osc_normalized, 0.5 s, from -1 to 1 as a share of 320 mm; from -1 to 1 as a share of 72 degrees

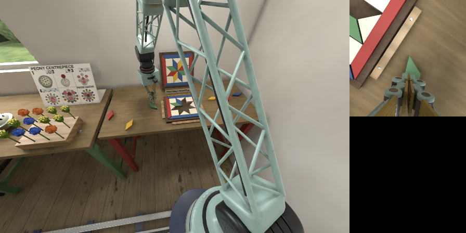R 769 273 67, 0 0 -100, -44 90 0, 0. Base. Camera 58 199 652, 66 -9 -75, -13 -99 0

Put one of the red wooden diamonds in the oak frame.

[-0.062, 0.391, 0.043, -0.004, -0.003, -0.032, 0.41, 0.000, 0.000, 0.000]
